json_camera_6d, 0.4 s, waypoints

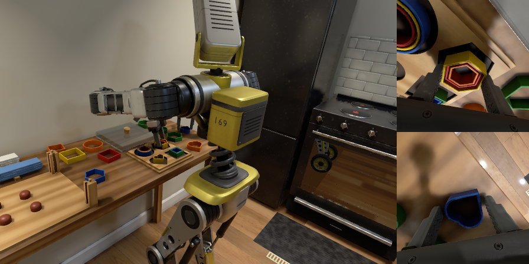R -76 -27 1478, -13 87 47, 93 -6 37, 66. L -180 45 1249, 17 92 35, 15 -37 92, 58. Base. Camera 588, 10 -91 -39
{"right": {"position": [-0.076, -0.027, 1.478], "rotation": [-0.355, -0.486, 0.798, 0.925, -0.060, 0.375], "gripper": 0.066}, "left": {"position": [-0.180, 0.045, 1.249], "rotation": [-0.973, 0.107, 0.206, 0.153, -0.372, 0.915], "gripper": 0.058}, "base": [0.000, 0.000, 0.000]}

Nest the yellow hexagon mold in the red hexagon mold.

{"right": {"position": [-0.076, -0.024, 1.479], "rotation": [-0.355, -0.487, 0.798, 0.925, -0.058, 0.376], "gripper": 0.048}, "left": {"position": [-0.180, 0.050, 1.252], "rotation": [-0.973, 0.106, 0.205, 0.153, -0.373, 0.915], "gripper": 0.068}, "base": [0.000, 0.000, 0.000]}
